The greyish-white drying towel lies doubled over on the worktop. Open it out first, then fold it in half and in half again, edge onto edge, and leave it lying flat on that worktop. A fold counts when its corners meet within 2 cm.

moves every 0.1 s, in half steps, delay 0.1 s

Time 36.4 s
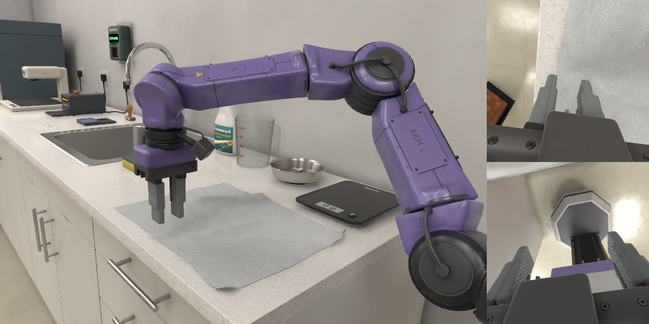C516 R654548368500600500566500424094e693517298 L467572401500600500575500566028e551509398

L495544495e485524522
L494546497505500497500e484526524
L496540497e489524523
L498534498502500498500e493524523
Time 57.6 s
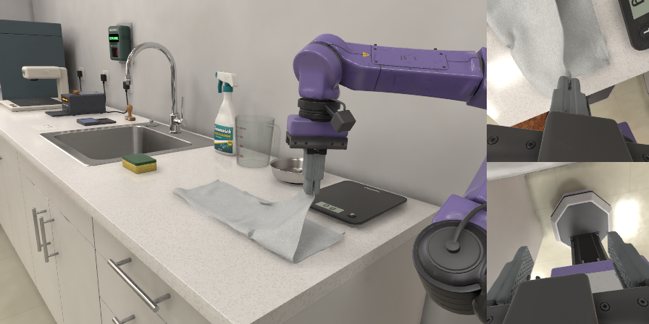C516 R654548368500600500565500424094e693517298 L532560404499600500600501503002e613515386

L563584513500518498500e555546480
L549580509500516500500e545542484
L536570505500514500500e534534489
L524556503500510500500e523526495
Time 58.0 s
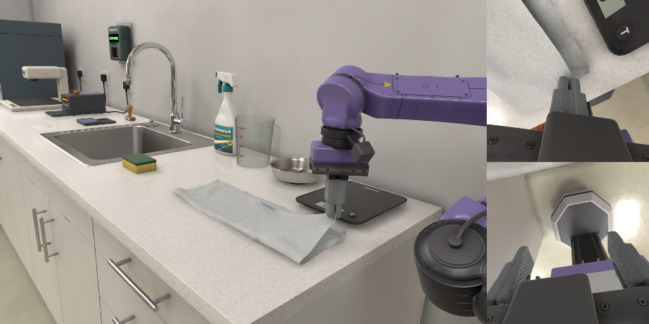C516 R654548368500600500565500424094e693517298 L542572407500600500600500494002e623522383

L516544502500508500500
hold
L504514501
hold
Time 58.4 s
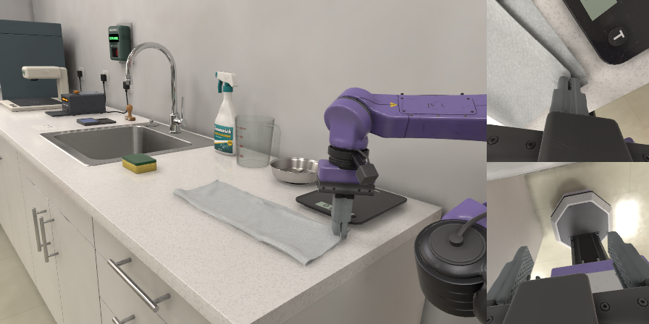C516 R654548368500600500566500424094e693517298 L546580407500600500599500489002e626526382

hold
hold
L500500500500500500527
hold
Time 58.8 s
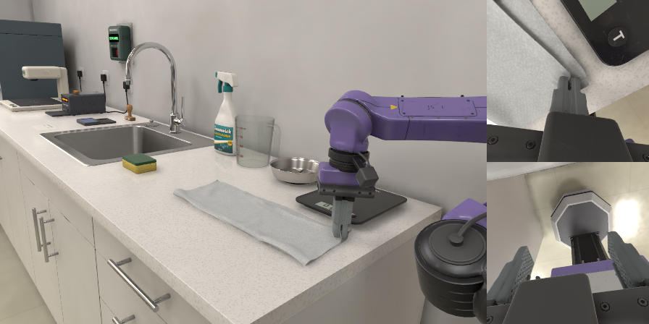C516 R654548368500600500565500424094e693517298 L546581407500600500599500488002e626526382

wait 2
L500498500
L502486500
L502470500
L497452506500502500500
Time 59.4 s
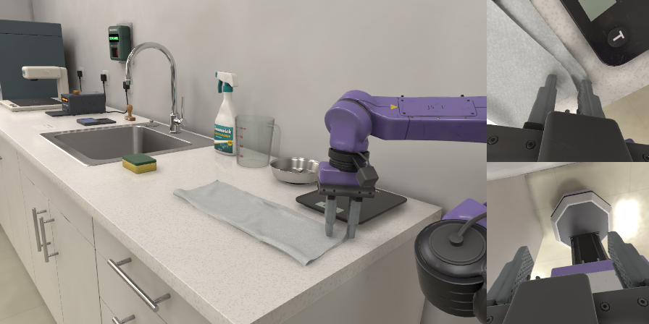C516 R654548368500600500565500424094e693517298 L546580407500600500599500488029e626526382

L486440512500506500500e480474501
L459440535500514500500e456464528
L431448557500522500500e430456555
L409460574500528500500e407454572
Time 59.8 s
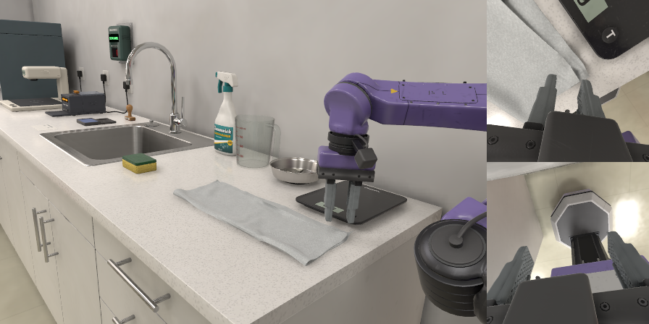C516 R654548368500600500566500424094e693517298 L544572409500600500599500486029e623522381

L395470584500530500500e394458576
L391478588500532500500e388464575
L388484589502532500500e383472570
L388490591502532500500e380480564
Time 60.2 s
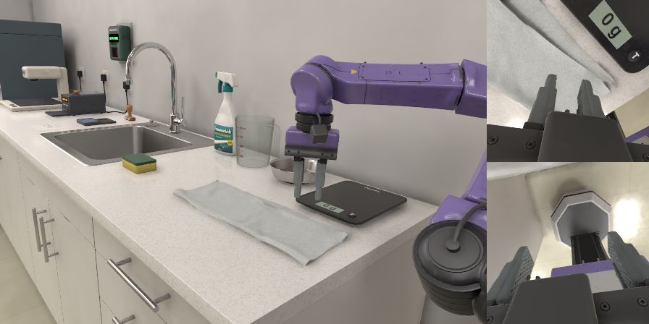C516 R654548368500600500566500424094e693517298 L530566421500600499596500471029e609515393

L388494591502532500500e376488559
L386498591502534500500e375496553
L388502591502534500500e372504549
L388508591502534502500e369514544
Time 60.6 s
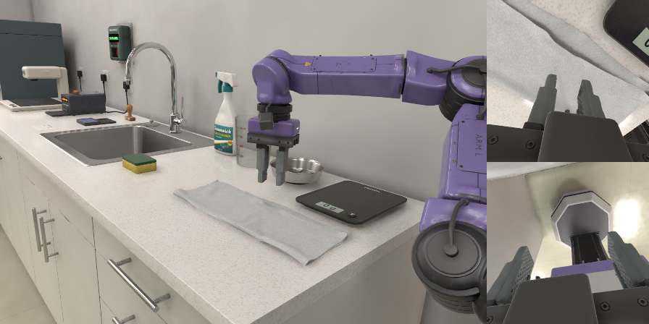C516 R654548368500600500566500424094e693517298 L513565435501600499589499455029e590512402

L388512591502532502500e365524537
L388516591502532502500e362534533
L388520589502532500500e357546528
L393524586502532500500
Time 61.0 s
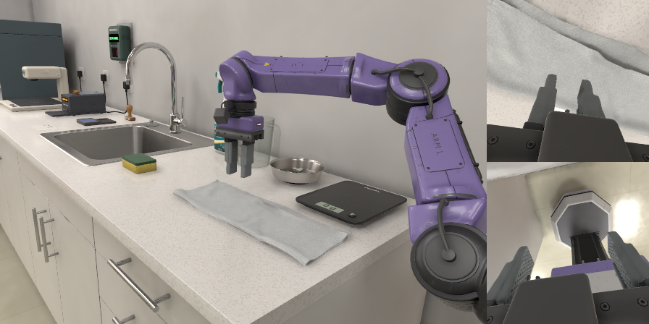C516 R654548368500600500566500424094e693517298 L494566451500600499579499439029e563517410

L402528579502530500500
L418528567502524500500
L436524554502520502500
L461516535
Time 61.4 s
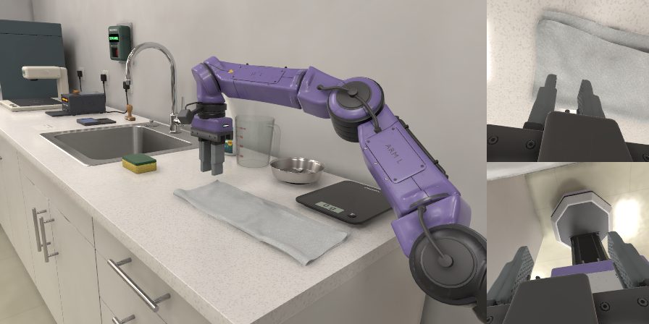C516 R654548369500600500566500424094e693517298 L481570462501600499570498428029e546524412

L479508519
hold
L498500502
L500500500502500500500
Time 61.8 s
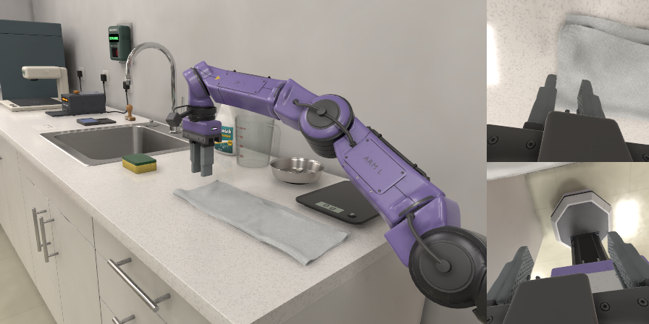C516 R654548368500600500565500424094e693517298 L476572466500600499566499425029e537531411

hold
hold
hold
L500520500498500498500
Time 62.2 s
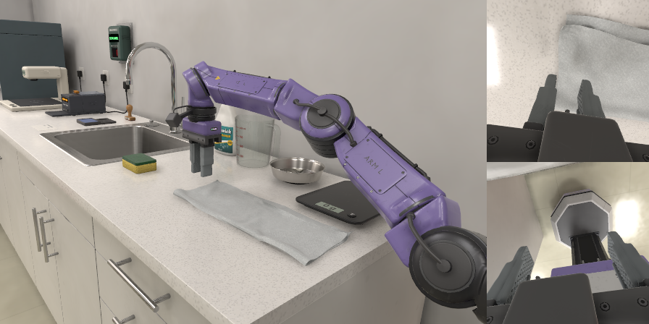C516 R654548368500600500565500424094e693517298 L476572466500600500566500425029e538530411

L500540498497500495500
L498554498495500495500
L500554500
L500542500
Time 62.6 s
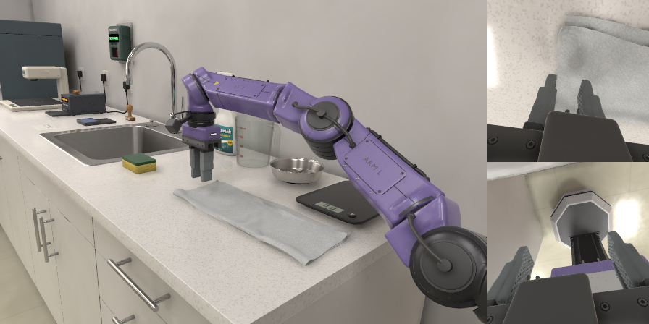C516 R654548368500600500566500424094e693517298 L476576466501600498566498425029e537532412

L500530500
L500518498
hold
hold
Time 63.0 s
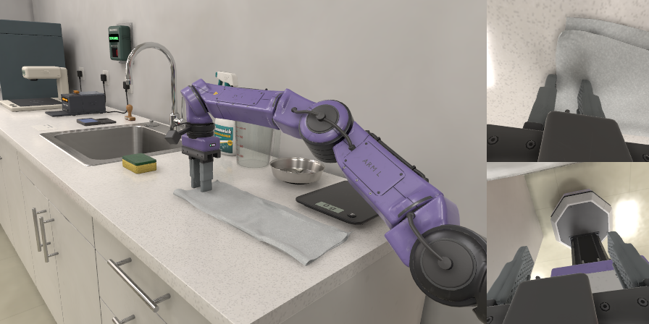C516 R654548368500600500566500424094e693517298 L476582466502600498566497425029e538533413

hold
hold
L500504500498500500490
L500504500498500500490
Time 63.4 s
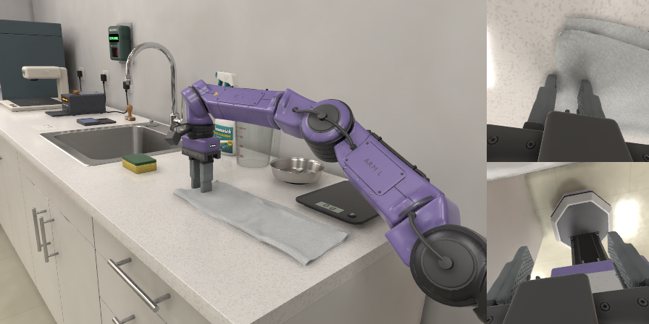C516 R654548368500600500566500424094e693517298 L476582466502600498566497425028e538533413

L500504500498500500490
L500504500500500500490
L500504500500500498495
L500504500500500498495
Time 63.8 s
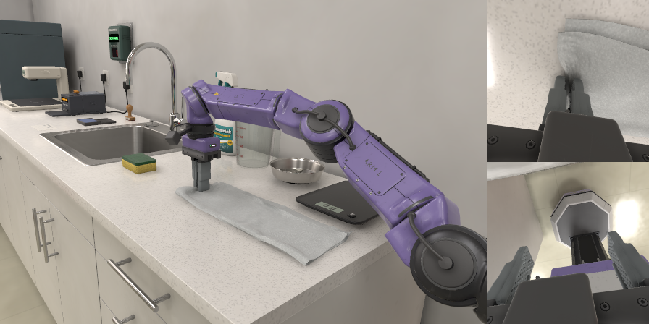C516 R654548368500600500566500424094e693517298 L476582466502600497566497425009e538533413

hold
hold
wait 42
L503498496
L505486493e516492500
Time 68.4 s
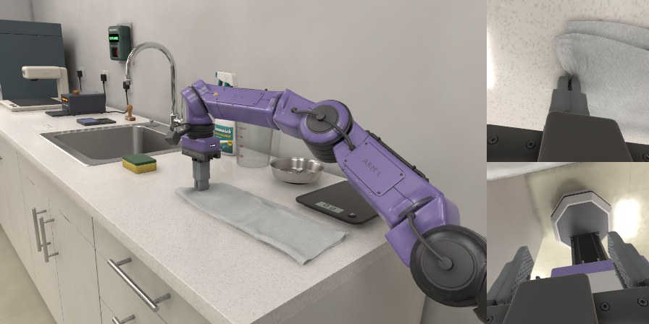C516 R654548368500600500565500424094e693517298 L476582466503600498566497425003e538533413

L512470484
L521450477500500502500
L533432464
L543420456502500502500
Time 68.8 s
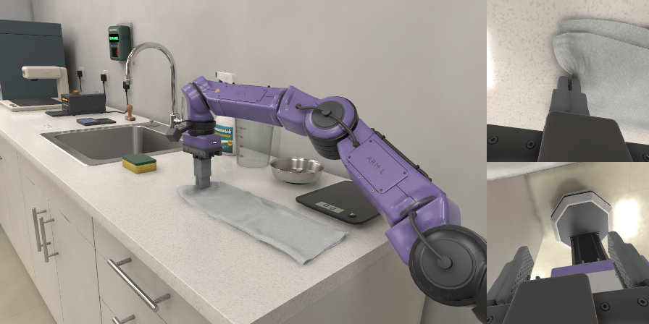C516 R654548369500600500565500424094e693517298 L477579464503600497566496425003e541531413

L550414445
L555412439e578432475
L558414435e579438471
L560414434500500500500e579444467
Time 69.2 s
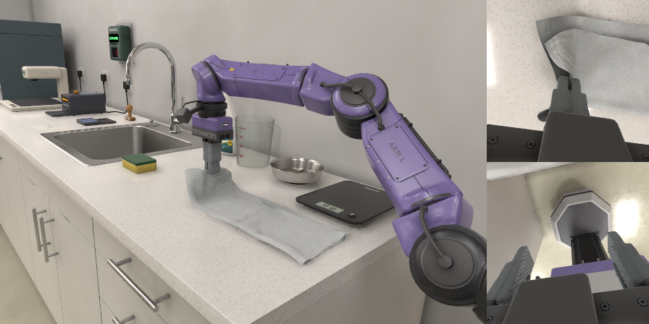C516 R654548368500600500565500424094e693517298 L484566457501600498566498425003e552520410

L562418432
L562418430502500502500
L563420428
L563422428e572460452
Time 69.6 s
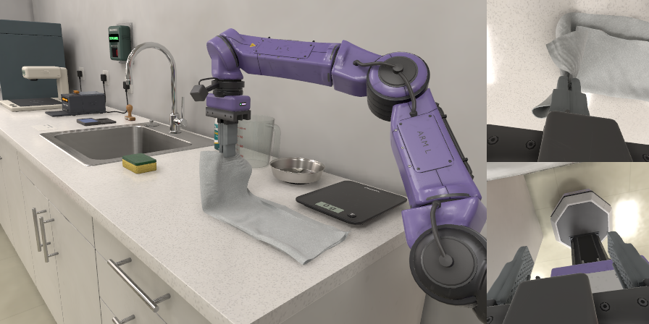C516 R654548368500600500566500424094e693517298 L493554447501600499566499425003e564511405

L560430432e563466454
L553440439e554474459
L541456455
L524474471
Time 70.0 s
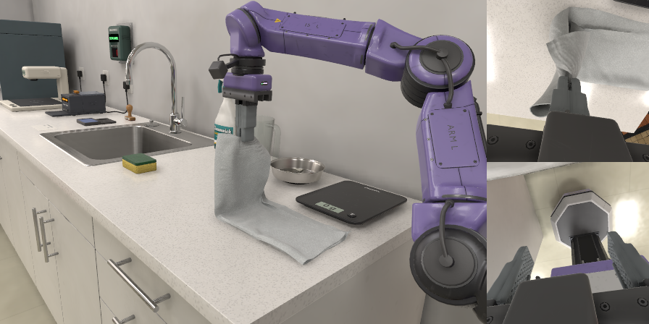C516 R654548368500600500565500424094e693517298 L503542435500600500566500425003e576505396

L512488486500500500500
hold
hold
hold
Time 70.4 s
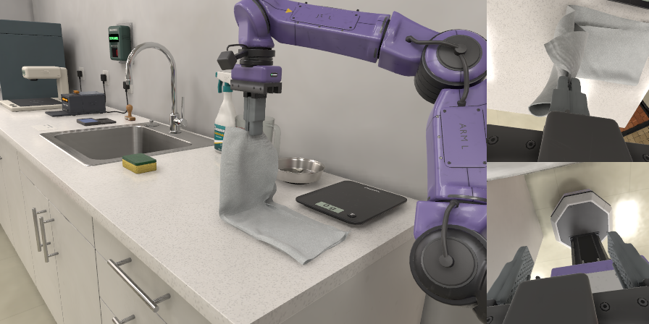C516 R654548368500600500566500424094e693517298 L505539433500600500566500425003e577504394

hold
hold
hold
hold
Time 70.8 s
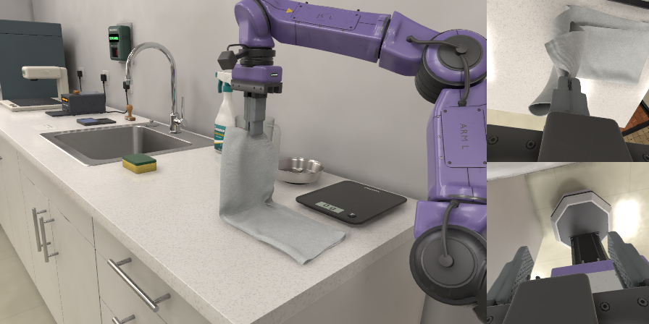C516 R654548368500600500566500424094e693517298 L505539433500600500566500425003e577504394

hold
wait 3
L512508488498500498500
L526520473
L543536456495498495500e555506496
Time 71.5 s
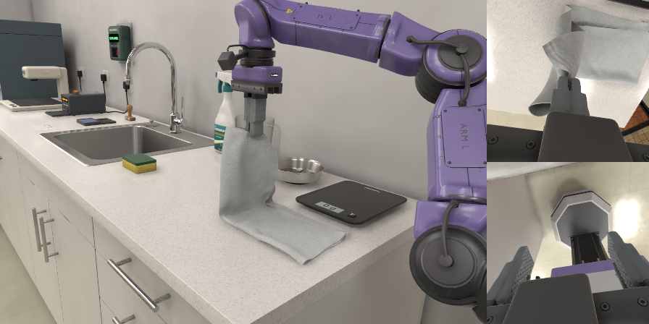C516 R654548368500600500565500424094e693517298 L506540432500600500566500425003e578504394

L555550443495498495500e569512496
L559562438493498493500e573516496
L562572436493498493500e574520494
L560578436491500493500e569522498
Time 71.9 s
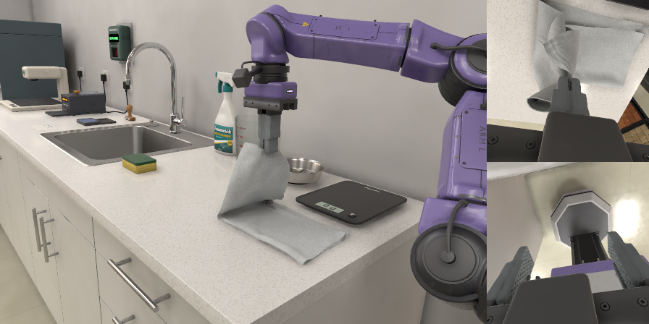C516 R654548368500600500565500424094e693517298 L515549422503600497566495425003e590506393

L557582437491500493500e567526499
L557584439491500493500e561526500
L555586441491498493500e557528500
L555588443491498493500e552530501
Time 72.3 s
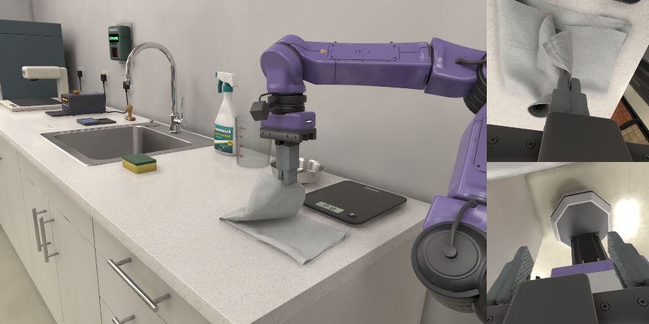C516 R654548368500600500565500424094e693517298 L522560414507600493566490426003e598509393

L550586445493498493500e548530501
L545578452493498495500e540526502
L538566459495498495500e532522503
L529550470494500497500
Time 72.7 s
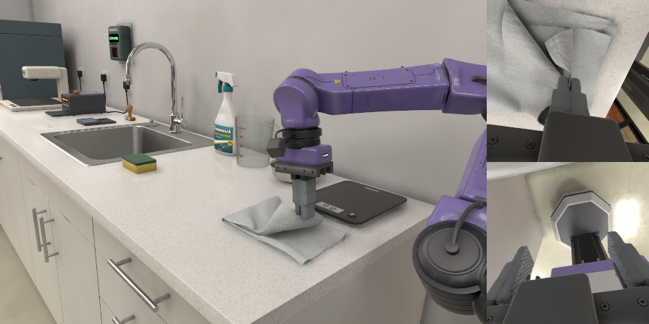C516 R654548368500600500565500424094e693517298 L530573406510599489567485427003e605513393

L521538477496500497500
L512524486
hold
hold
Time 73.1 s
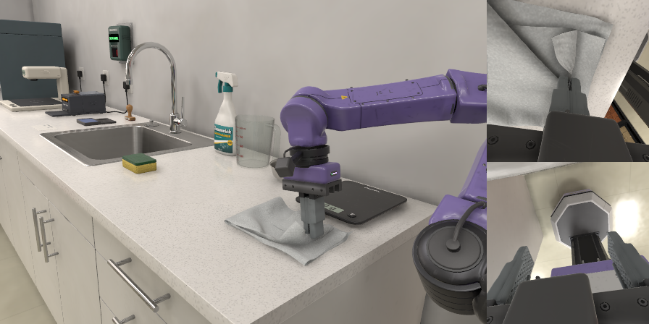C516 R654548368500600500566500424094e693517298 L533579402511599487567483427003e609516393

hold
hold
L500500500500500500519
hold
hold
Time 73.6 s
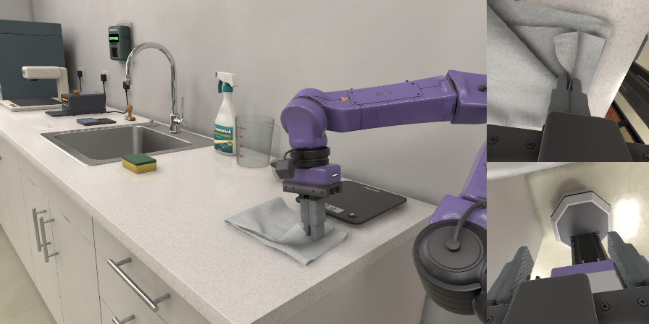C516 R654548368500600500566500424094e693517298 L533580402511599487567483427022e609516393

hold
L502492498500498500500
L505478497500494500500
L503464496501484504500
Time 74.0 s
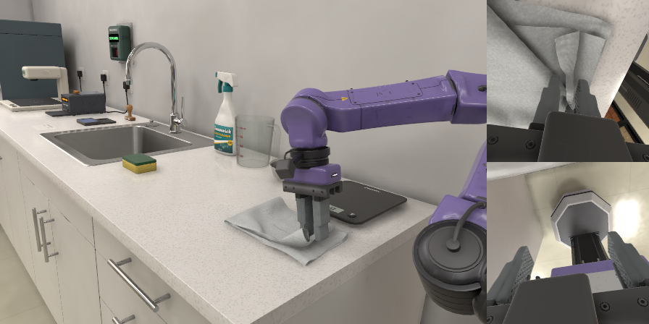C516 R654548368500600500565500424094e693517298 L533579402511599487567483428022e609515393

L500452500503472508500e510500487
L489452508503460510500e505502497
L477460523504454513500e493502509
L465472535504450513500e481500520
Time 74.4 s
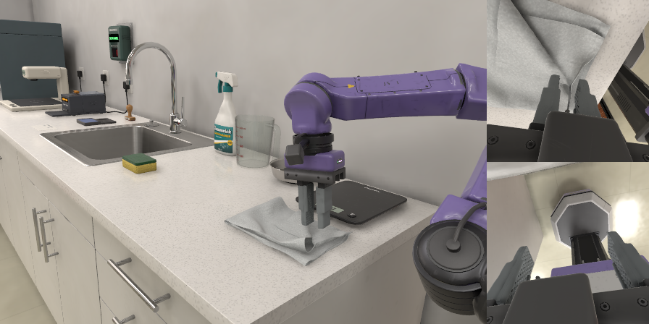C516 R654548368500600500565500424094e693517298 L533573402509599490577487438022e610515391

L458484542507450511500e474500527
L455490544507450511500e471502530
L455494546508450511500e471504530
L455494546508450511500e472504528
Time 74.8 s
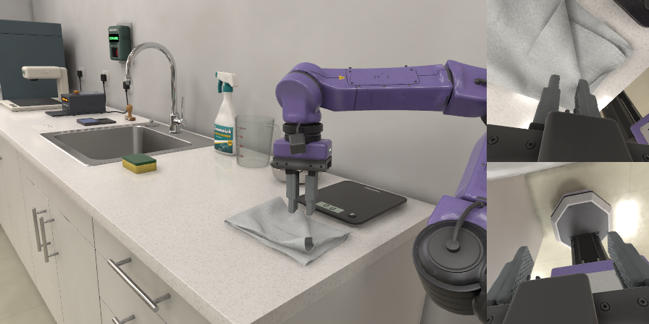C516 R654548368500600500566500424094e693517298 L527570409505600495592493461022e607515394

L457498544509450509500e472504528
L464498537507460507500
L476500525505474505500
hold
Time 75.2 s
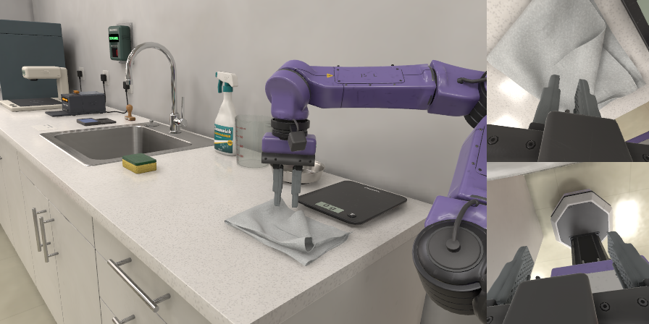C516 R654548368500600500566500424094e693517298 L520569415501600499599499484022e603516399

hold
hold
hold
hold
L496516499499498494504
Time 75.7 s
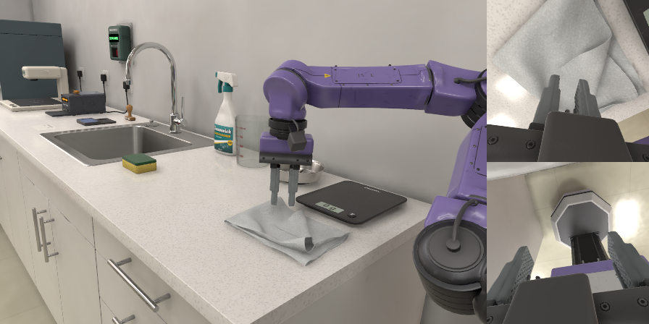C516 R654548368500600500565500424094e693517298 L520569416500600500599500488022e602516400

L494534497498498488500
L494548499498496484500
L494552499499498482500e463498519
L496546499
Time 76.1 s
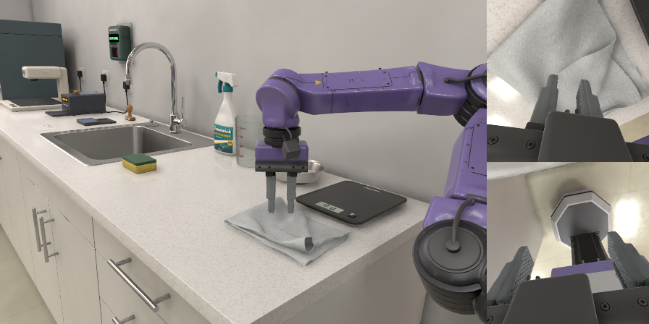C516 R654548368500600500566500424094e693517298 L519575416507600499599493489026e597515402

L498538498
L500528498
L500520498
L500514500
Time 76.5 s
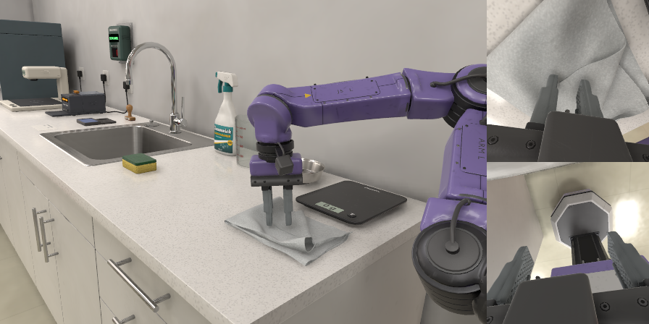C516 R654548368500600500565500424094e693517298 L518580416510599499599490489026e595516403

hold
hold
hold
L500500500500500500474
hold
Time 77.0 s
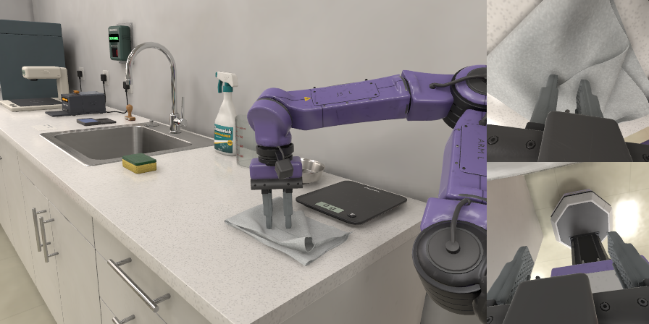C516 R654548368500600500565500424094e693517298 L518581416510599499599490489026e595516404

hold
hold
hold
L502492500500500502500
L504482499499500506500
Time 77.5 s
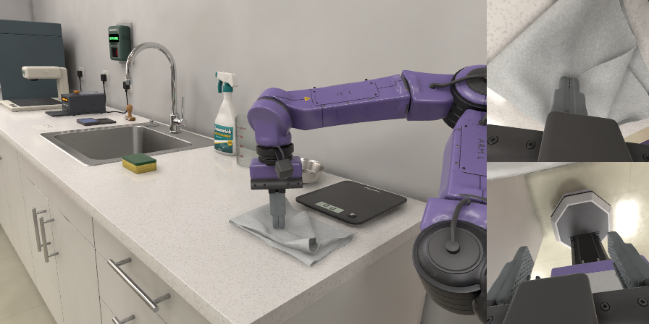C516 R654548368500600500565500424094e693517298 L518581416510599499599490489000e595516404

L508470499501500510500
L514462498500500512500
L521458497502500514500e547510480
L525460497502500512500
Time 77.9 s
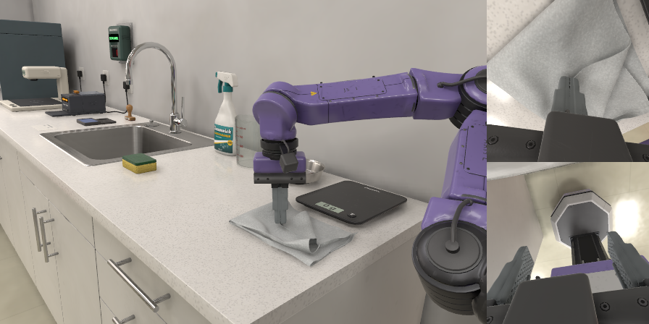C516 R654548368500600500566500424094e693517298 L519578416506600499599494489000e598516402

L520472499501500510500
L512484500
hold
hold
